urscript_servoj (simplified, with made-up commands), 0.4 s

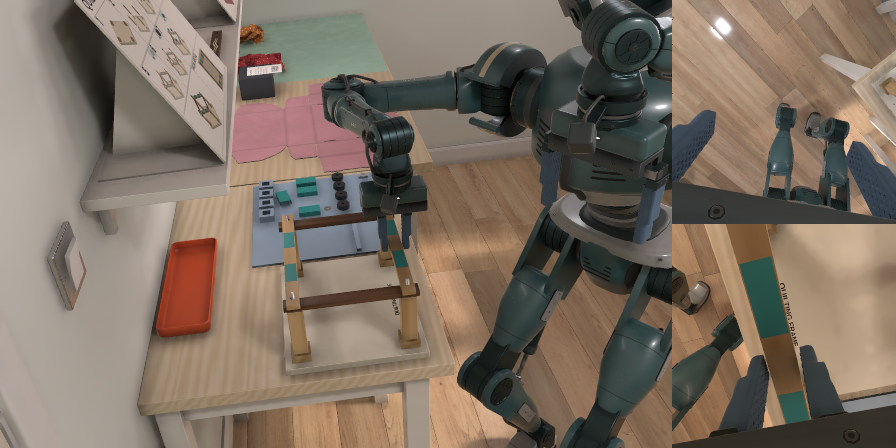R joints 86 48 -78 116 92 -99 13, 401 -177 144, 0 0 -100, 82 -57 0, 28. L joints 145 33 -120 79 -48 103 -141, 450 214 398, 0 0 -100, 0 -100 0, 110. Torso joints 337. Base. Camera 1086 547 840, -51 -66 -55, -76 65 -8
right: servoj([1.5092, 0.8303, -1.3638, 2.0270, 1.6038, -1.7350, 0.2333])
right: rq_move(191)
left: servoj([2.5227, 0.5765, -2.0924, 1.3790, -0.8375, 1.7957, -2.4657])
left: rq_move(0)
set_torso([0.337])
set_base([0.000, 0.000, 0.0000])

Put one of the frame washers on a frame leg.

right: servoj([1.5435, 0.8328, -1.3355, 2.0246, 1.6483, -1.7728, 0.2359])
set_base([0.000, 0.000, -0.0001])
